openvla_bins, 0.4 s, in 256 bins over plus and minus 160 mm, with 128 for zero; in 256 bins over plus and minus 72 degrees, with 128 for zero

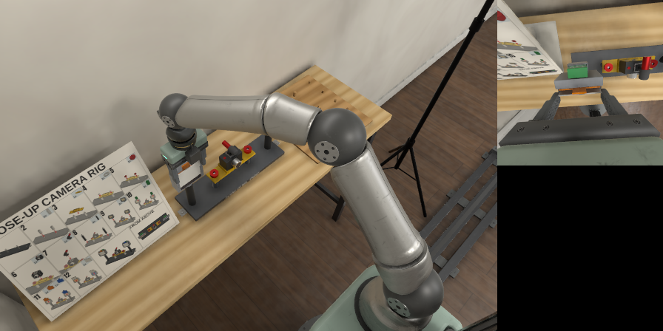R -158 10 1018, -1 58 81, 73 -55 40, 78. Base. Camera 1060, 1 -58 -82

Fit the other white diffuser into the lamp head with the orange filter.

128 132 133 128 128 128 162 128 128 128
